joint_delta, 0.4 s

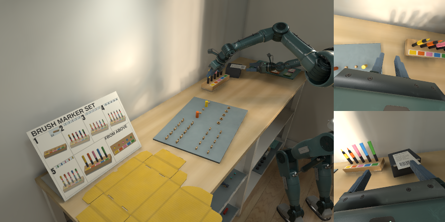R joints 79 -9 -114 47 -45 -16 -34, 654 209 108, 67 72 -18, 73 -68 0, 110. L joints 114 7 109 88 -86 -57 110, 461 621 177, 44 25 -86, 49 -87 0, 30. Torso joints 352. Base. Camera -836 1264 795, 82 -23 -53, -27 -96 0

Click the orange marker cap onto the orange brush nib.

R500500500499500500500500 L499604488516528506420500
